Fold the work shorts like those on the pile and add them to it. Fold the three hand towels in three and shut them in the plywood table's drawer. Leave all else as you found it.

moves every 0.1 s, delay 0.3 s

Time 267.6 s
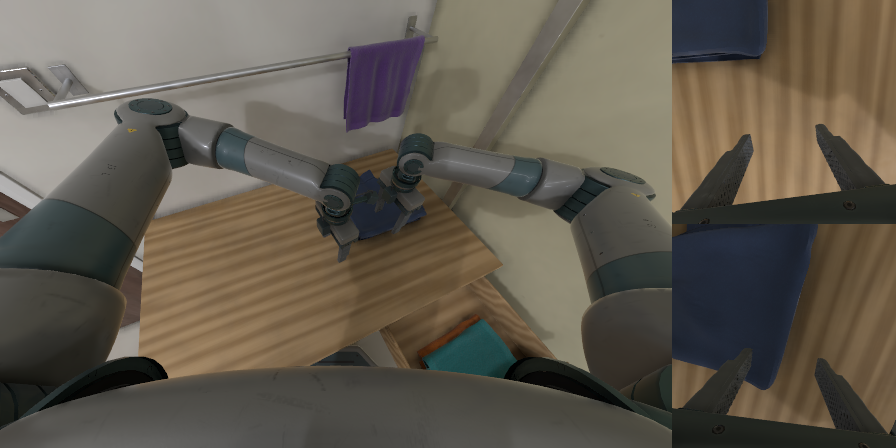C554 R540643357496600507549508413080e621576320 L498644333496600508550509414080e420557341 E500554

R498498500501501500500 L498498501501501500500
R494493504506504501500 L493493510506504501500
R489486508512507502500 L486487520512507502500
R486481512516509503500 L482482527516510502500
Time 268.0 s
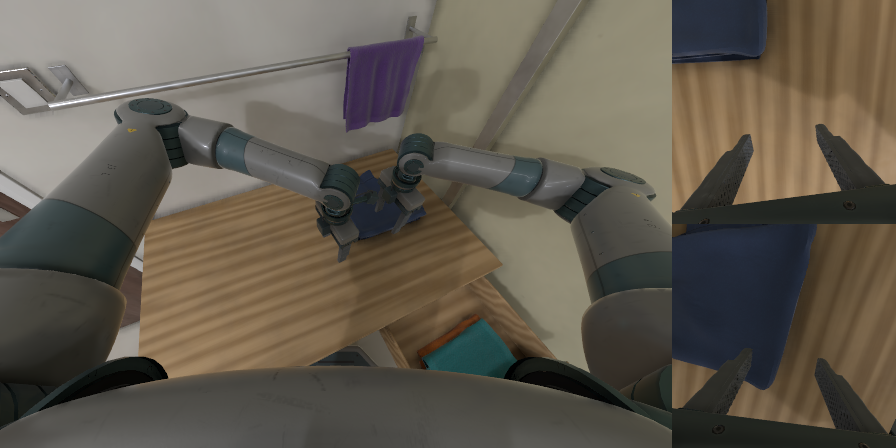C554 R540643357496600508549509413080e621576320 L498643333496600508550509414080e420557342 E500554

R485480513518510503500 L480480529517511503500
R485480514518511503500 L480479530518511503500
R485480514518511502503 L481479530518511503503
R485479514518511502500 L481479530518511503500
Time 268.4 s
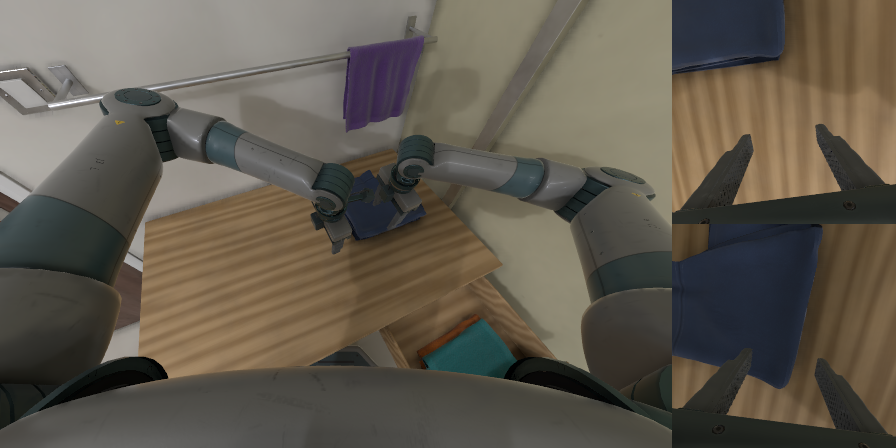C554 R537639361495597522542522412080e621576320 L494639340495597522542522412080e417553341 E500554

R485479513518511503500 L481479530518511503500
R485479513518511503500 L481479529518511503500e483484494
R486479513517511503500 L482478529518511503500e482485493
R486478513517511503500 L482478529518511503500e479487492
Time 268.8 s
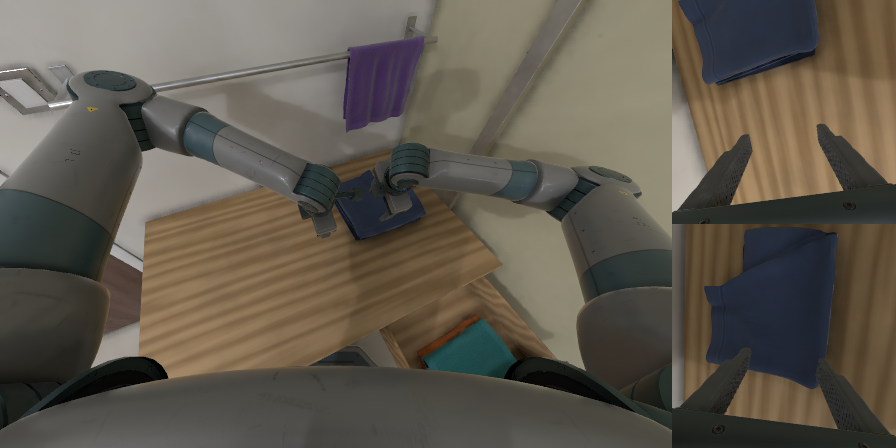C554 R532632366496590543529542414083e618577322 L487632351496590543529542414083e412546340 E500554

R487478513518511503500 L482478529518511503500e477490491
R486477512518510503500 L482478529518510503500e475491491
R489478513518510502500 L485478528518510503500e477495491
R500482518518507502500 L497482527518507502500e494500498
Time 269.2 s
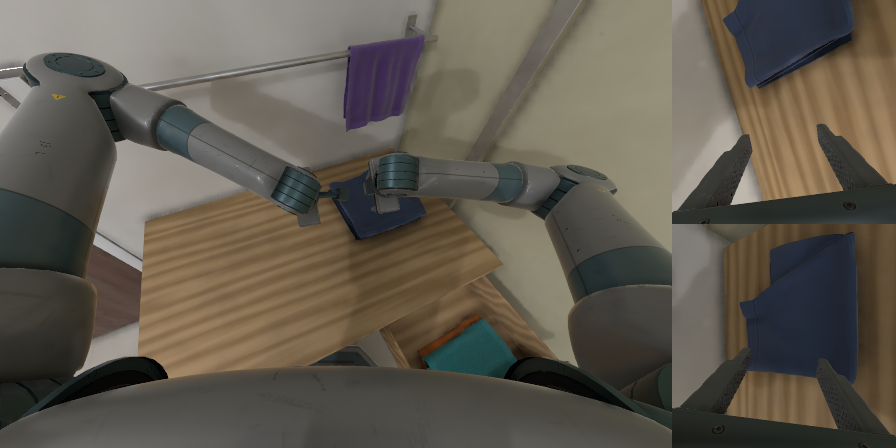C554 R527624371500579561516560422083e612579325 L481624362500579561516561422083e405540338 E500555

R512487525518504502500 L511487526517503502500e514509506
R522490530518501502500 L523491526517501502500e530514512
R526492532517499502500 L528492526517499502500e535515514
R526491532517499501500 L528490525518499502500
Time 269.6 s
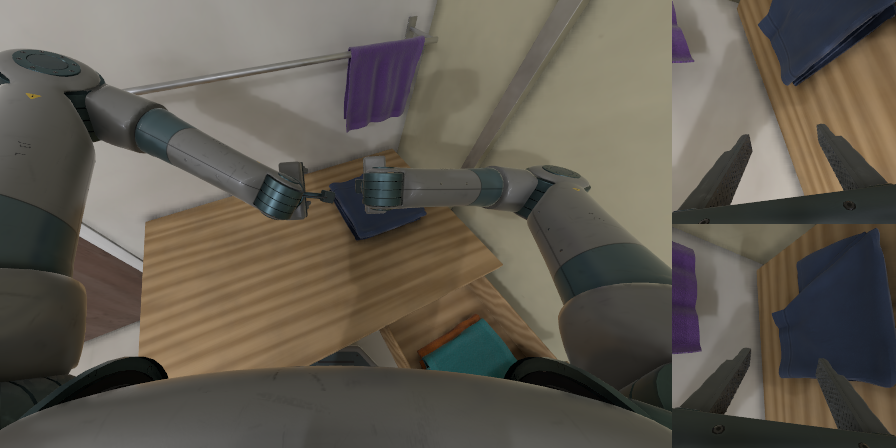C554 R525618377505565576506576435083e606582328 L478618372505564576506576436083e399539335 E500555

R525491531517499501500 L525490524518499502500
R523491530518499501500 L524491523518500502500
R524490531518499502500 L524491524518500501500
R524490530518499502500e514505487 L525491524517500501500e536514506
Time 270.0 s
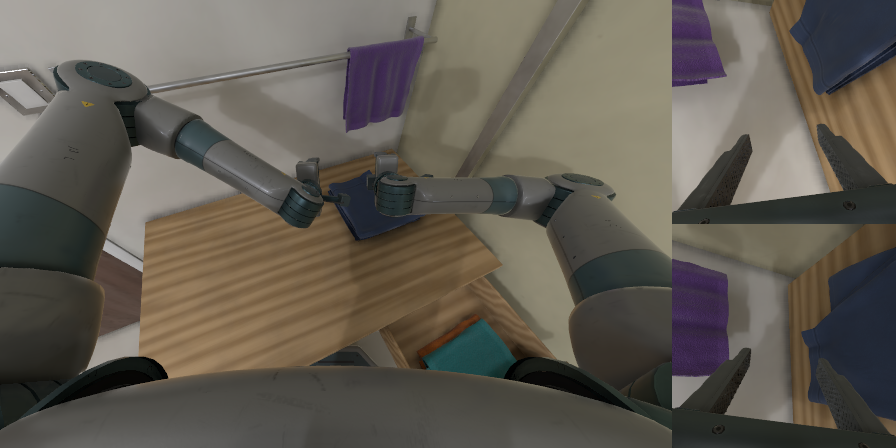C554 R533616388503548588504588452083e613582323 L486616381503548588504588452083e409543339 E500554

R524491530517499502500e516504486 L526490524517500501500
R524491530517499502500e513505487 L526490523517500501500
R525490530517499502500e511506487 L525490523518499502500
R524490529518499501500 L525490522518499502500
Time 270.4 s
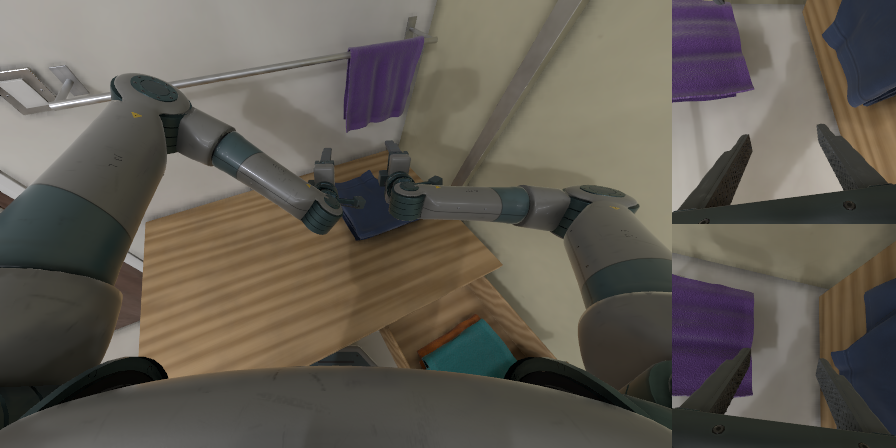C554 R541613399502528596503596472083e621584317 L495613390502528596503596472083e422549342 E500554

R523491529518499502500 L524491522518500502500e528523500
R518493529519499504500 L519493521518500503500e521530498
R511496528519499506500 L513496519519499506500e516536496
R505497527520499507500 L510498518519499507500e515540494
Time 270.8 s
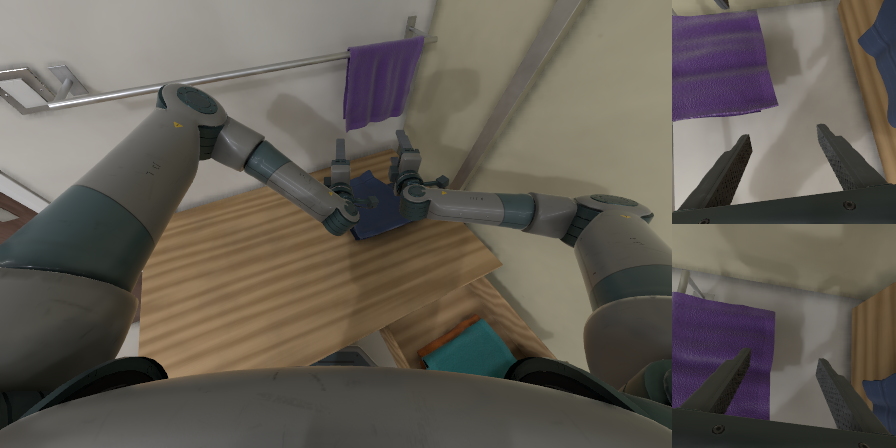C554 R550610410501508600501600492083e626585312 L504610399501507600500600493083e435553344 E500554

R504498527520499508500 L509499517520499508500e515539493
R505499526520498508500 L509499516520499508500e516540491
R506499526520498508500 L510499516520499509500e517539490
R506499526520498508500 L510499516520498508500e517540487
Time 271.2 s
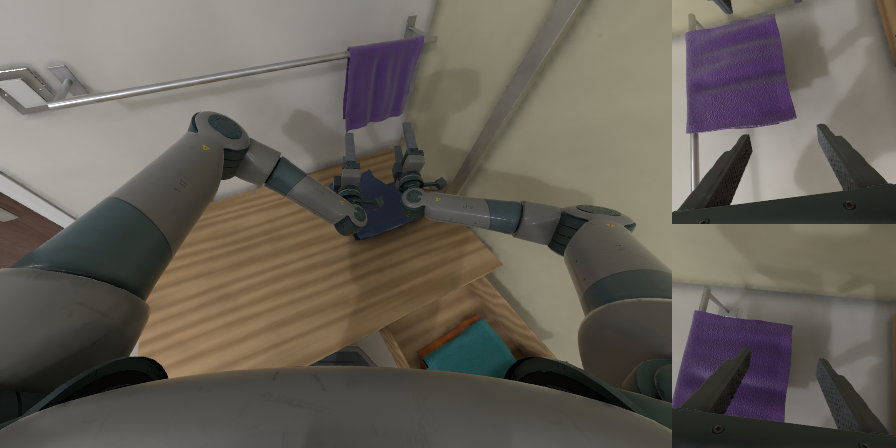C554 R554608421500484599493599516083e624592311 L509608406500485599494599515083e442564343 E500554

R504499524518498508500 L510499514519499508500e519538487
R502498516513499505500 L506499509513499505500e514527490
L502499504
R500498500 L499499500502500501500
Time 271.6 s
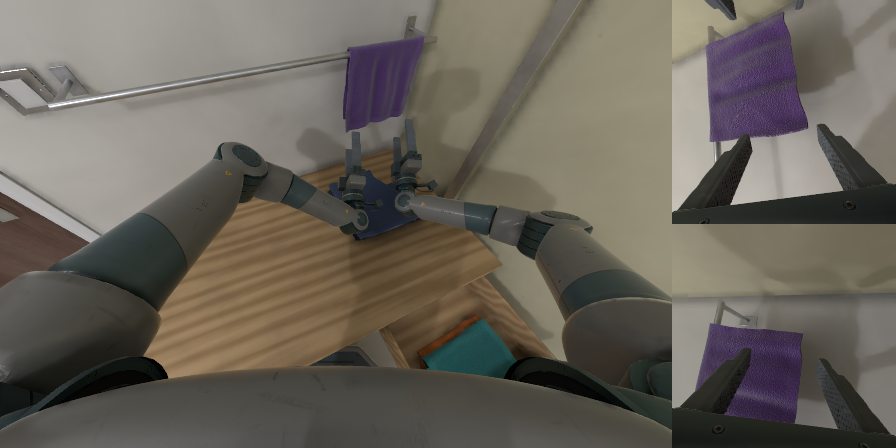C554 R557609430501461592483591538083e614599314 L513608412500461592483591538083e448578339 E500554

hold
hold
R498497506502500501500 L499499507502500501500e500509496
R498494514504500502500 L499498515504500502500e503516494
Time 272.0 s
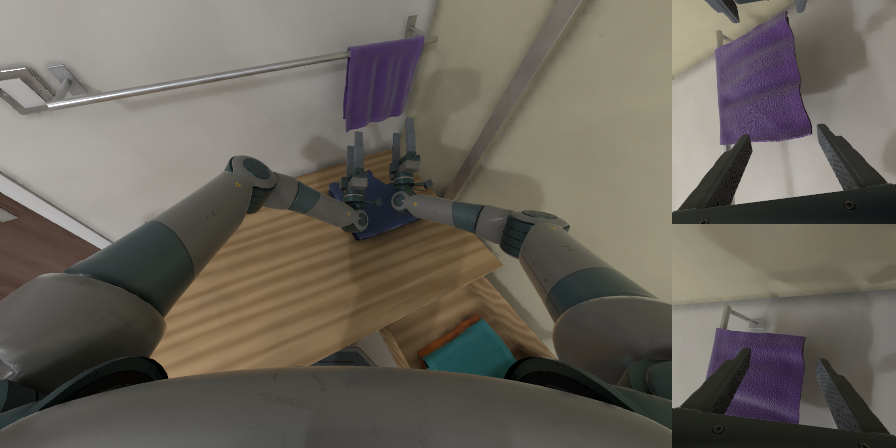C554 R557608433501453588480587546083e607602316 L515608414502453588480586546083e451584337 E500554

R497492520506500503500 L499498520506500502500e505521491
R497492521506500503500 L499498521506500502500e507521490
R498491519 L499496519504500502500
R499489516502500501500 L500492517
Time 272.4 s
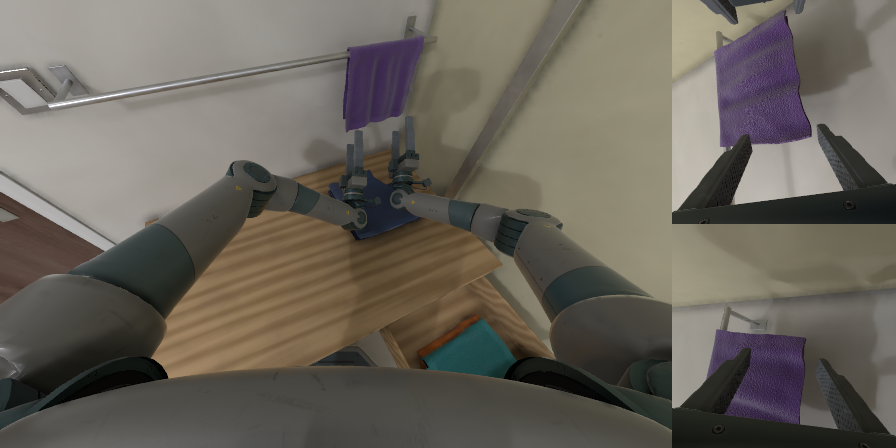C554 R557608437502451587479585548083e604602318 L514608418502451587478585549083e451587336 E500554

R500487515 L500488515
R500488515 L501487515
R500488516 L499488516
R499489515 L499489515
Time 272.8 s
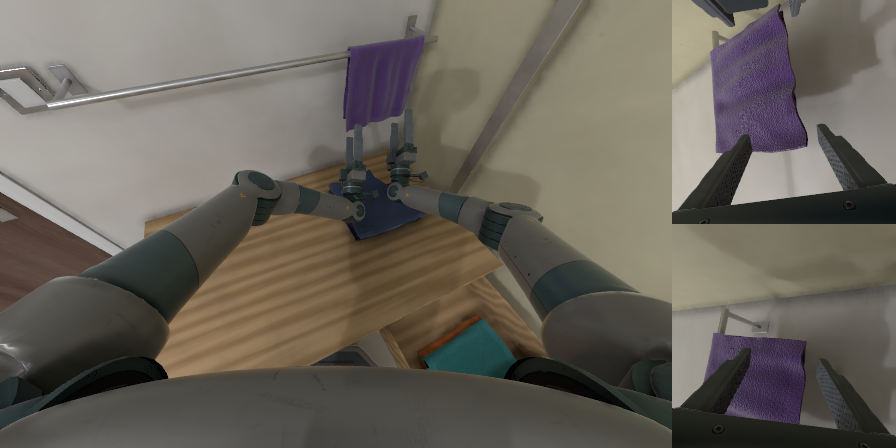C554 R557605443503447585476582552083e597602321 L515607424503447585477582552083e453591333 E500554

R499491510 L499492510
hold
hold
R499498498500500500487 L499498498500500500487
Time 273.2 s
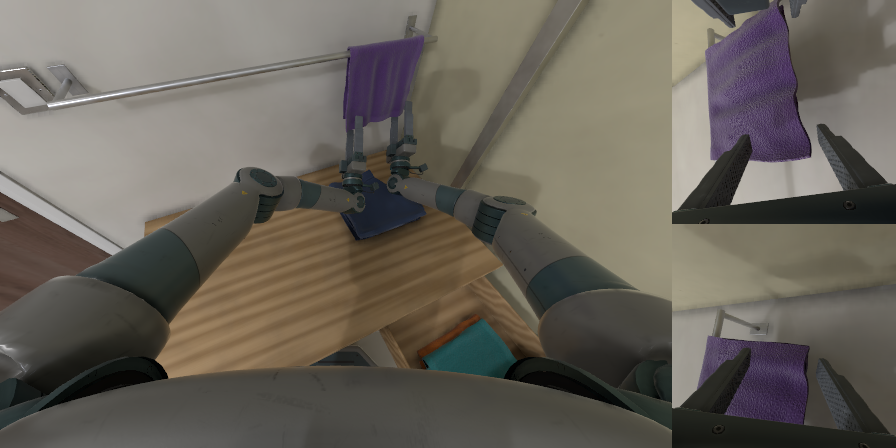C554 R557601449503447585476582552083e593600324 L515603430503447585477582552083e455590334 E500554

hold
L498498499
hold
R499498499500500500486 L499498499500500500486
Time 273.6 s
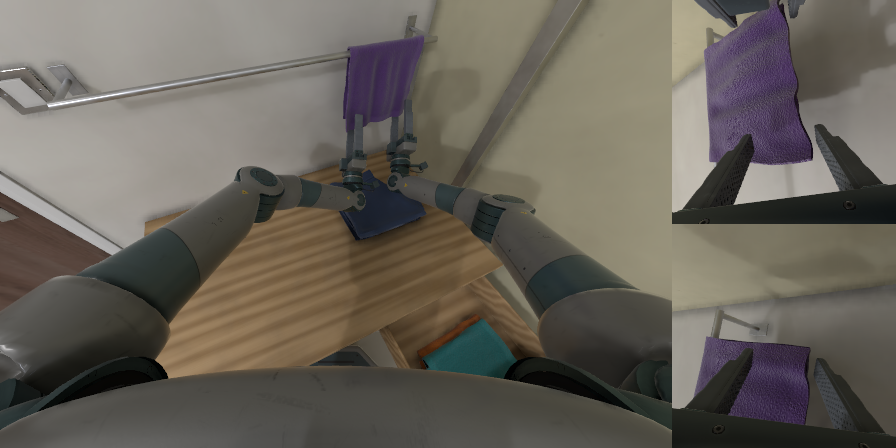C554 R557601450503447585476582552070e592599325 L515603431503447585477582552070e455589334 E500554

hold
R499498499500500500486 L499498499500500500486
hold
R499498499500500500486 L499498499500500500490
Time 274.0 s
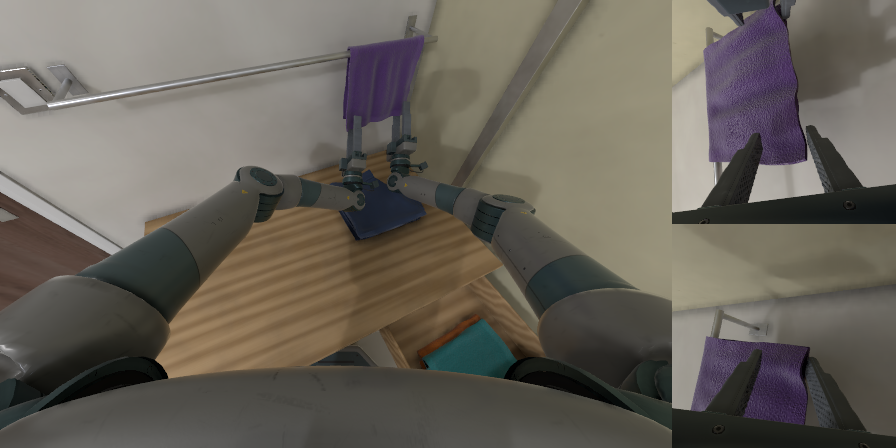C554 R557601450503447585476582552056e592599325 L515603431503447585477582552056e455589334 E500554

L499498499500500500490
L499498499500500500494
hold
hold
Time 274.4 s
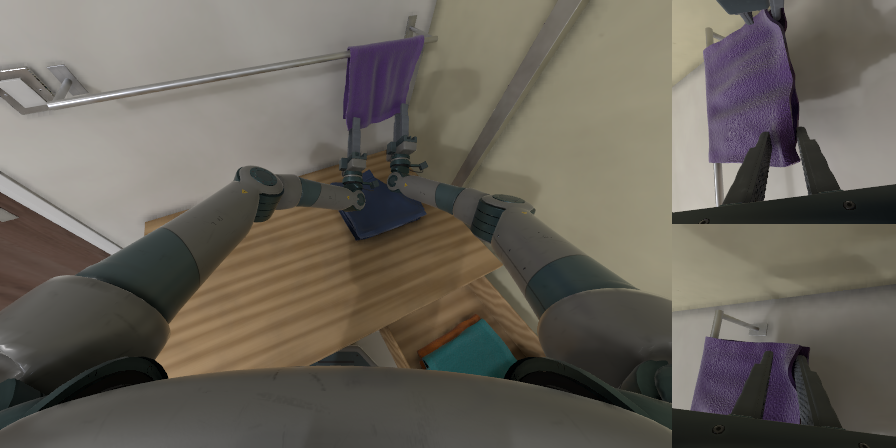C554 R557601450503447585476582552028e592599325 L515603431503447585476582552032e455589334 E500554

hold
hold
hold
R499498499500500499486 L499499498500500500490
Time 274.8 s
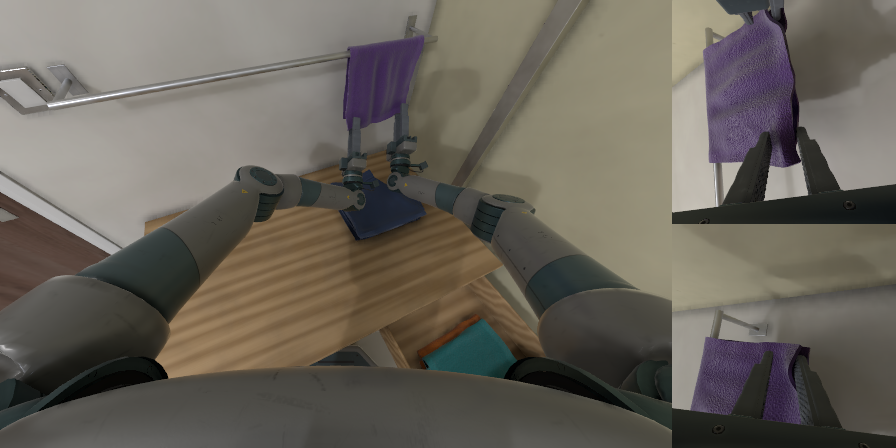C554 R557601450503447585476582552028e592599325 L515602431503447585476582552032e455589334 E500554

L499499499500500500490
L498499499500500500497
hold
hold
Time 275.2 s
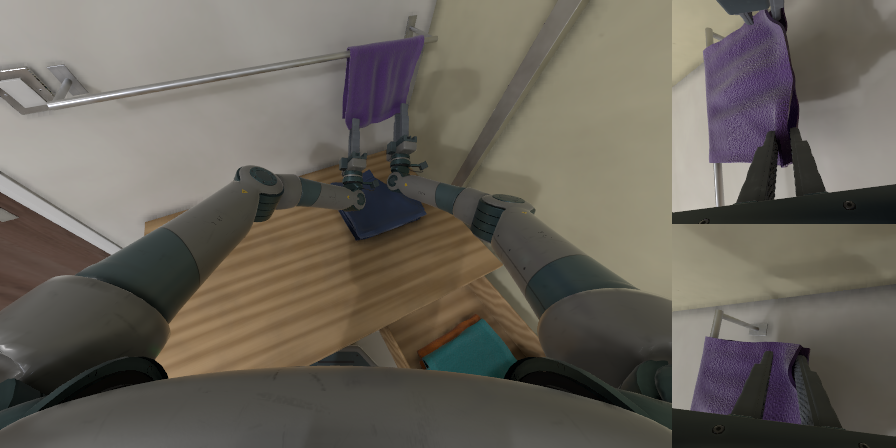C554 R557601450503447585477582552016e592599325 L515602431503447585476582552016e455589334 E500554

R499498498500500500486 L499498498501500499493
L499498499501500500493
R499498499
L499498499500500500500
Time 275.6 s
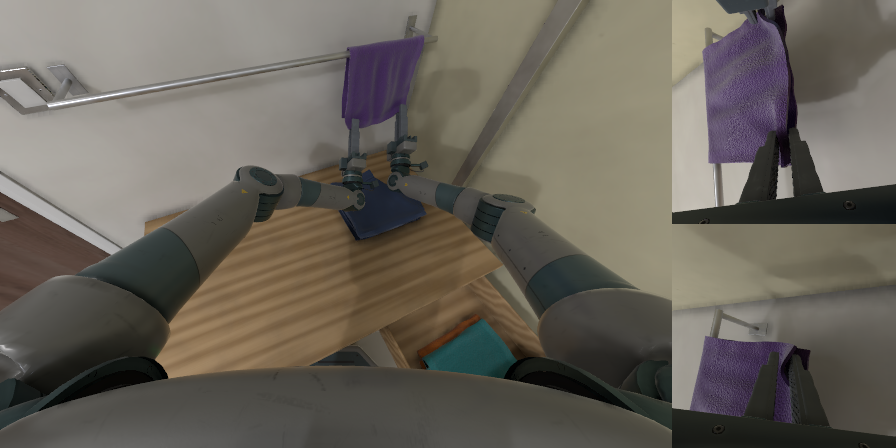C554 R557601450503447585477582552003e592599325 L515603432503447585476582552006e455589334 E500554

hold
L499498498500500499490
hold
hold
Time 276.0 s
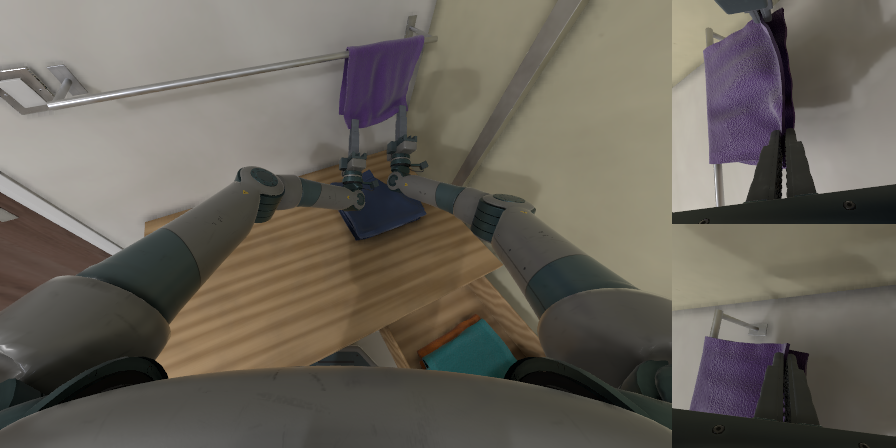C554 R557601450503447585477582552003e592599325 L515602432503447585476582552006e456589334 E500554

hold
hold
hold
R499498499 L499498499
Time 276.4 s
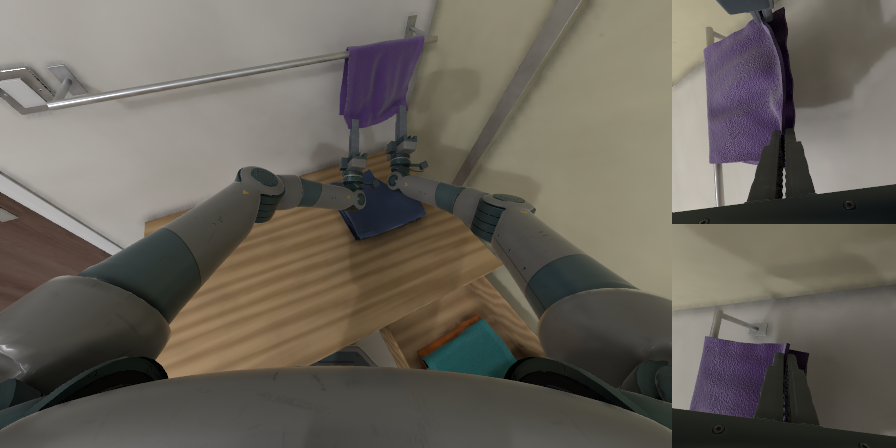C554 R557600450503447585477582552003e592599325 L515602431503447584477582553004e456589334 E500554

hold
hold
hold
L498499499
hold
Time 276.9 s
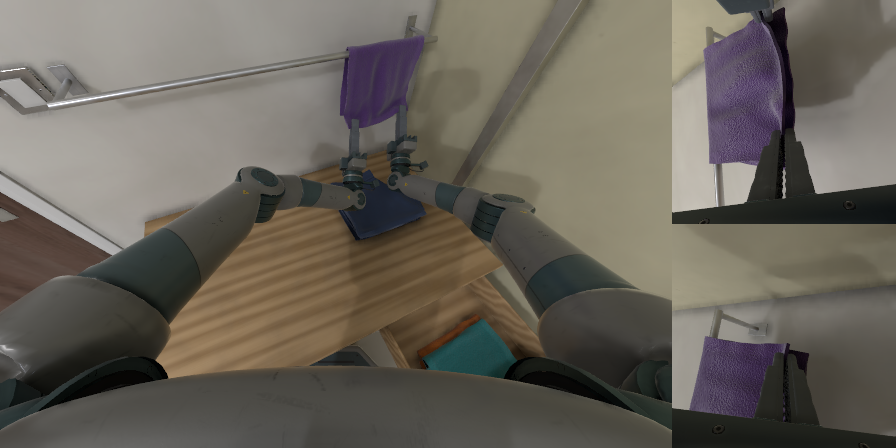C554 R557600451503447585477582552003e592599325 L515602432503447584477582553004e456589334 E500554

hold
R498497498
hold
hold
R499498498
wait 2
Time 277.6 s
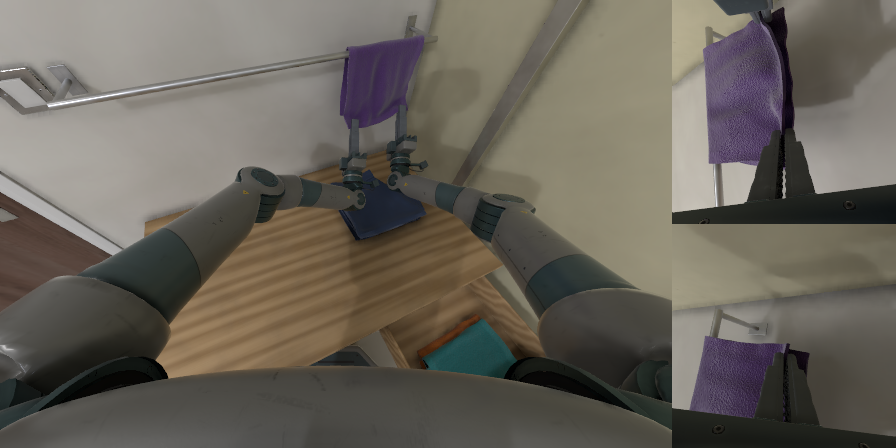C554 R557600451503447585477582552003e592599325 L515602432503447584477582553004e456589334 E500554

R499497494498500499500 L499496494498500499500
R499495489496500498500 L498493489496501498500
R499493486495500498500 L497490486494501498500
R497492484495500497500 L497489485494500497500
R497493485495500497500 L497490485494500497500
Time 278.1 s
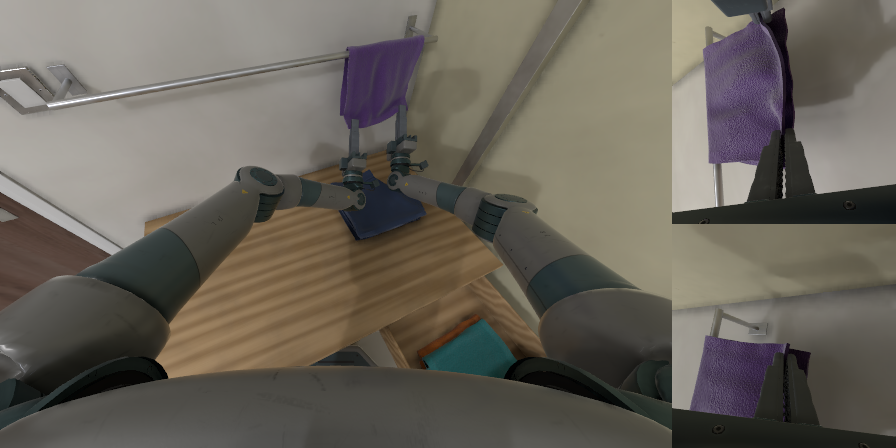C554 R557600450503448586477583551003e593599325 L515602431503448585477583551004e455589334 E500554

R498493485494500497500 L497490485495500497500
R498493486494500497500 L497491485495500497500e488488504
R497492485494500497500 L497489485494500497500
R496486481493500497500 L496484483492501496500
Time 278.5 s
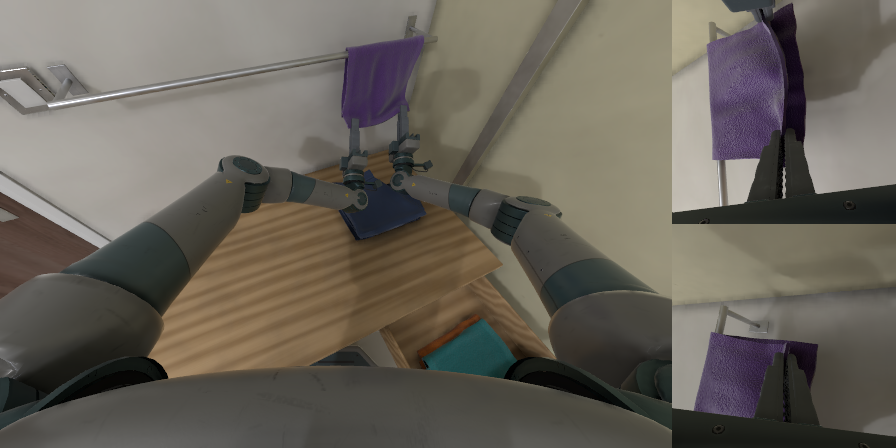C554 R557598445502454589480587545003e602597322 L515599426502454589480587545004e448584337 E500554

R496481477491501496500e527483492 L494480480490501496500
R495476474490502495500e528479493 L494476478490502496500
R495475473489502495500 L493475477489502495500
R495475473489502495500 L493475477489502495500
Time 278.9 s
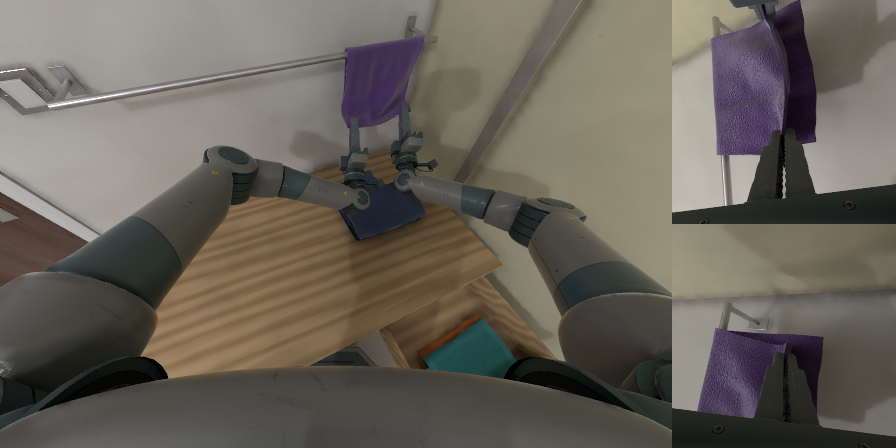C554 R556595440501461592483591538003e610595319 L513595421501462592483591538004e443579339 E500554

R495475473489502495500 L494475478489502495500
R495475473489502495500 L494475478490502495500e482478503
R495475473489502495500 L494476477489502495500
R496475473489502495500 L493475477489502495500
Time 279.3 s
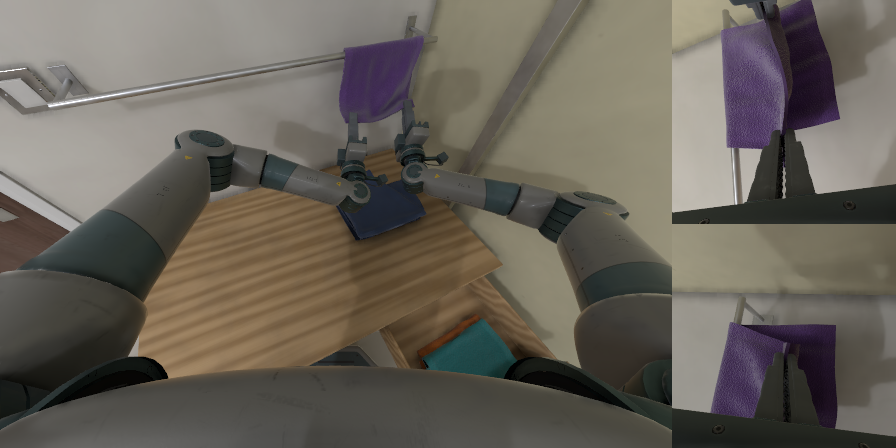C554 R555587431501474597489596526003e620588316 L512587413501475597489596525004e434572341 E500554

R495475473488502496500e508473503 L493476477488502495500
R494476474486502495500e507469505 L492477478486502495500
R492477474483502495500e503466508 L492478479483502495500
R492479474481502494500e499465510 L491479479481502495500
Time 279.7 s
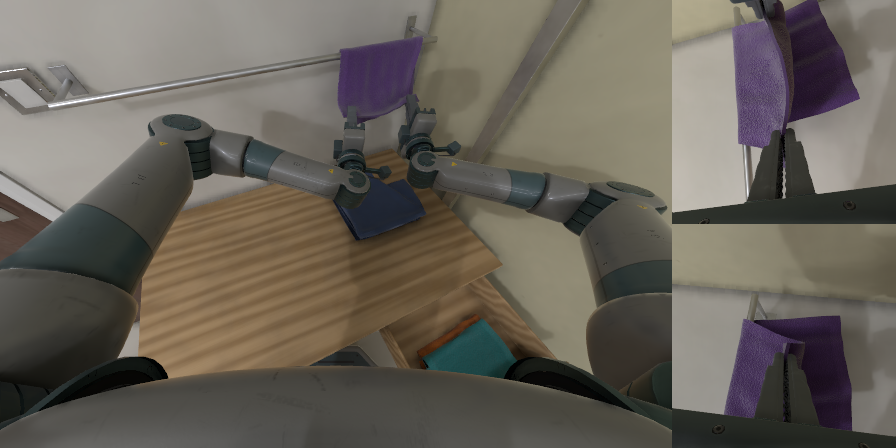C554 R554579422503487599495599513003e626580315 L510579406503487599495599513004e427564342 E500554

R492479474480502495500e497462511 L490479478480502494500
R492480473480502494500 L490479477480502494500
R492479473480502495500 L491479477480501494500
R492479472479502494500 L491479477480501495500
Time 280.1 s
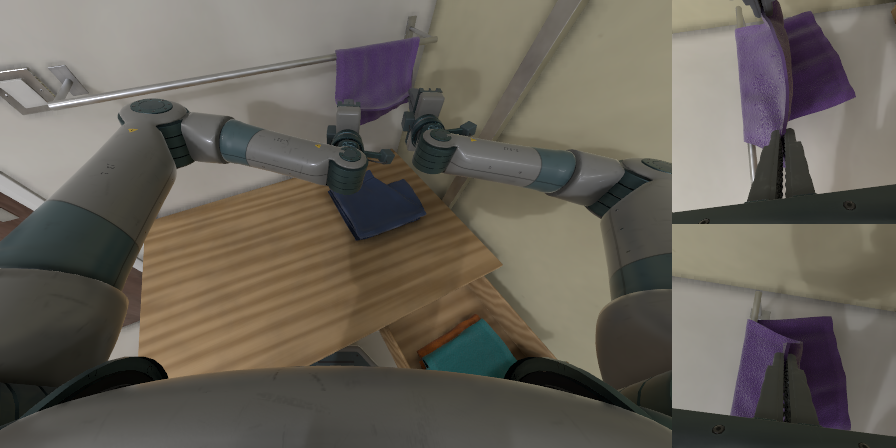C554 R552572414505504600500600496003e628569317 L508572400505504600500600496004e421557342 E500554

R492479472479502494500 L491479477480502495500
R491479472479502494500 L491479477480502495500
R491479471479502495500 L490479476480502494500
R491479471479502495500 L491478475480502494500
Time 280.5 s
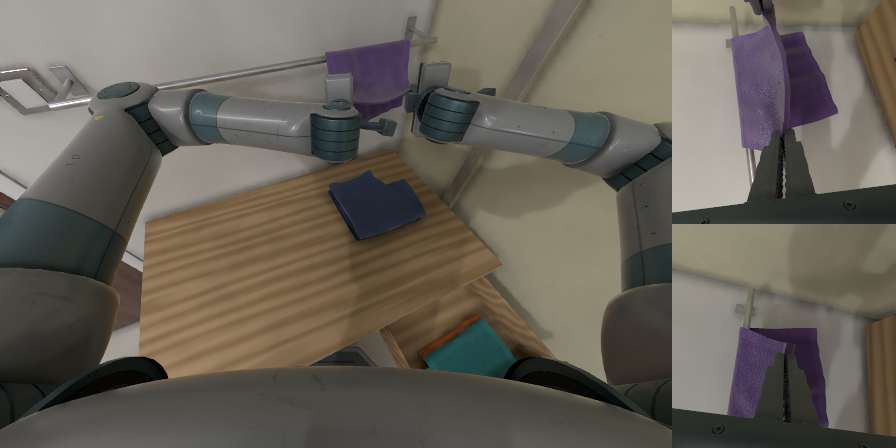C554 R550564404508530595507595470003e626556320 L505565391508530595507595469004e416551341 E500554

R492479470479502495500e481455509 L491479474480502495500e487469494
R492482466480502495500e482446504 L491482471480502496500e485464493
R491485461480503496500e484440499 L490485467479503497500e482460490
R490488456479503497500e484441496 L489488463479503497500e481464488
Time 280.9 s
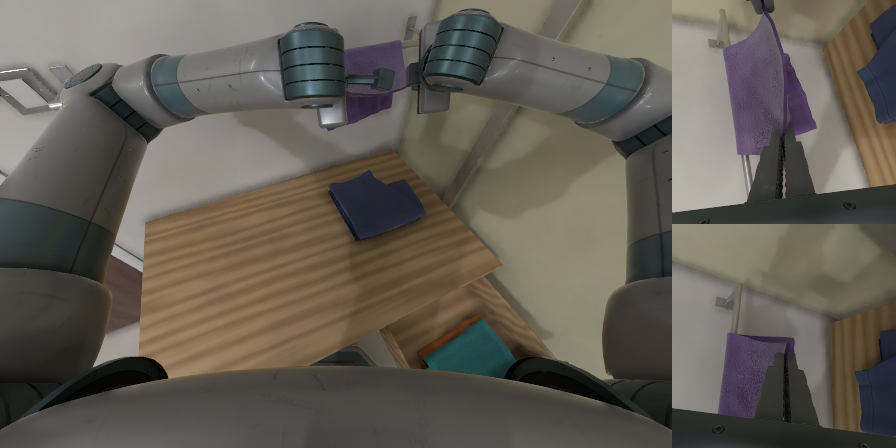C554 R547558395512549587512586450003e621542325 L502558384513548587512586450004e412544340 E500554

R490489455479504498500e483443493 L488488462479503497500e482473489
R490489455479504498500e483444490 L489489462479503497500e486482491
R491488455479504498500e482446487 L489489462479504498500e486482491
R491488455479504498500e482448485 L490489462479504498500e484478489
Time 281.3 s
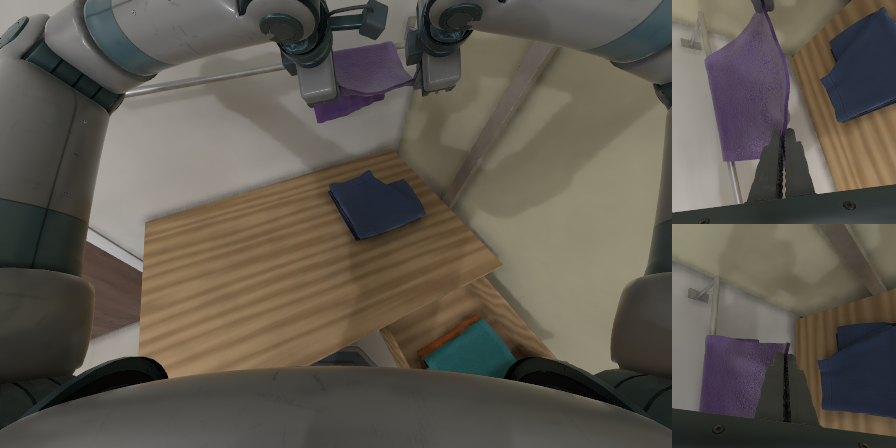C554 R544552381518569570514569429003e615523325 L498552372518569570514569429004e407531337 E500554

R491488455479504498500e482451483 L489488462480504498500e485482489
R491492455483503499500e484455481 L490491462483503499500e489490492
R491495456486503500500e487460480 L490495462486503500500e492496495
R492498456489503501500e491472485 L491499463489503501500
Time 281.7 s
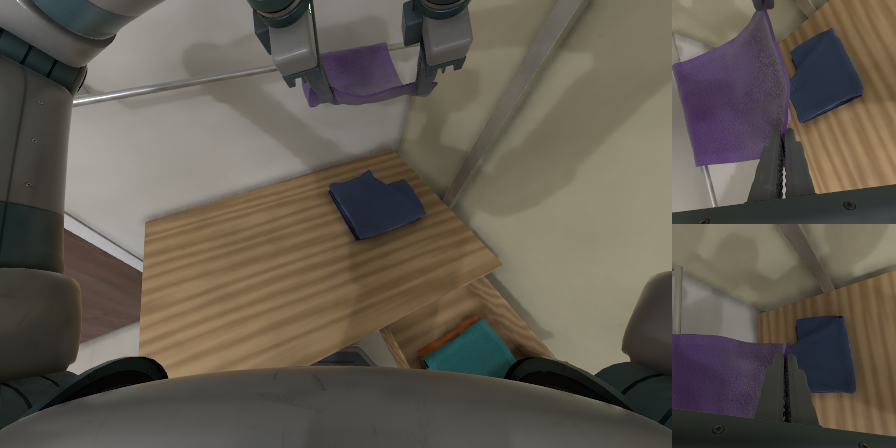C554 R541549366523583551512549414003e610503320 L495549360523583551512549414004e401523333 E500554

R492499457490503501500e492482491 L492500463490503501500
R492500457491503501500 L492500463491503501500
R492500457491503501500 L492500463491503501500
R492499457491504501500 L492499463490504501500
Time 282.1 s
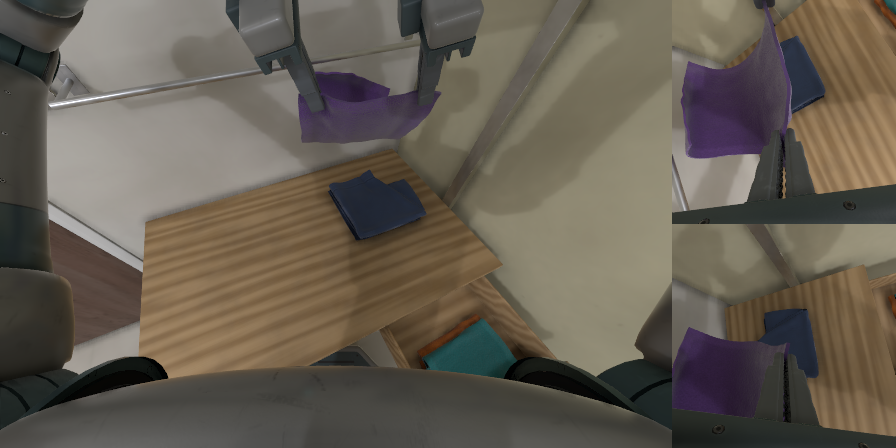C554 R538547351525590536509535407003e605488314 L492547347525590536509535407004e398519331 E500554

R492499459491503500500 L492499464491504501500
R495499471493502500500 L494499475493502501500
L497499487
R500500495
